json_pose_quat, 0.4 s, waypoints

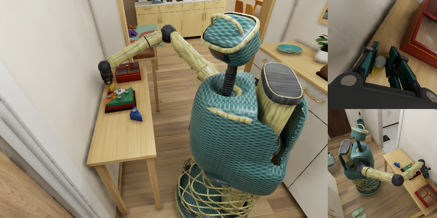R 911 -318 81, 41 -48 -78, -76 -64 0, 26. Base. Camera 104 673 775, 26 -72 -65, -95 -30 -5
{"arm": {"position": [0.911, -0.318, 0.081], "rotation": [0.139, 0.855, -0.398, 0.303], "gripper": 0.026}, "base": [0.000, 0.000, 0.000]}

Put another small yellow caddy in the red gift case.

{"arm": {"position": [0.878, -0.309, 0.159], "rotation": [0.080, 0.914, -0.229, 0.324], "gripper": 0.016}}
